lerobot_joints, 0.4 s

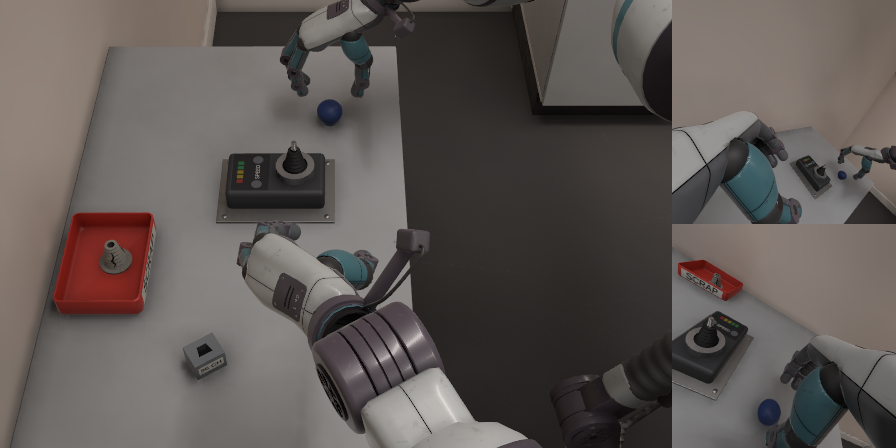R joints -14 54 42 134 -133 73 -146, 460 -534 79, 0 0 -100, 96 -29 0, 67, tips 22 14 153, 30 101 155, 6 102 154. L joints 114 56 -84 127 96 -35 57, 553 -36 305, -38 -66 -64, -87 50 1, 60, tips 22 -18 153, 30 -98 154, 6 -98 154. Torso joints 437. Camera 639 527 1050, -11 -62 -78, -98 18 0
{"right_j1.pos": -14.3, "right_j2.pos": 54.5, "right_j3.pos": 42.4, "right_j4.pos": 133.9, "right_j5.pos": -132.8, "right_j6.pos": 73.0, "right_j7.pos": -145.5, "right_grip.pos": 56, "right_thumb_x.pos": 21.5, "right_thumb_y.pos": 14.1, "right_thumb_z.pos": 153.2, "right_index_x.pos": 29.8, "right_index_y.pos": 101.0, "right_index_z.pos": 154.7, "right_middle_x.pos": 5.8, "right_middle_y.pos": 101.6, "right_middle_z.pos": 154.2, "left_j1.pos": 113.8, "left_j2.pos": 55.8, "left_j3.pos": -84.0, "left_j4.pos": 127.4, "left_j5.pos": 96.1, "left_j6.pos": -34.8, "left_j7.pos": 56.7, "left_grip.pos": 50, "left_thumb_x.pos": 21.6, "left_thumb_y.pos": -17.7, "left_thumb_z.pos": 152.9, "left_index_x.pos": 30.0, "left_index_y.pos": -98.2, "left_index_z.pos": 154.3, "left_middle_x.pos": 6.2, "left_middle_y.pos": -98.1, "left_middle_z.pos": 154.3, "t1.pos": 437.1}

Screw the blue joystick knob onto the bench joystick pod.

{"right_j1.pos": -14.6, "right_j2.pos": 53.5, "right_j3.pos": 38.5, "right_j4.pos": 132.9, "right_j5.pos": -136.3, "right_j6.pos": 69.9, "right_j7.pos": -144.9, "right_grip.pos": 46, "right_thumb_x.pos": 21.5, "right_thumb_y.pos": 20.1, "right_thumb_z.pos": 153.2, "right_index_x.pos": 29.8, "right_index_y.pos": 94.6, "right_index_z.pos": 154.7, "right_middle_x.pos": 5.8, "right_middle_y.pos": 95.4, "right_middle_z.pos": 154.2, "left_j1.pos": 113.8, "left_j2.pos": 55.8, "left_j3.pos": -84.0, "left_j4.pos": 127.4, "left_j5.pos": 96.1, "left_j6.pos": -34.8, "left_j7.pos": 56.8, "left_grip.pos": 51, "left_thumb_x.pos": 21.6, "left_thumb_y.pos": -17.0, "left_thumb_z.pos": 153.0, "left_index_x.pos": 30.0, "left_index_y.pos": -98.2, "left_index_z.pos": 154.3, "left_middle_x.pos": 6.2, "left_middle_y.pos": -98.1, "left_middle_z.pos": 154.3, "t1.pos": 437.1}
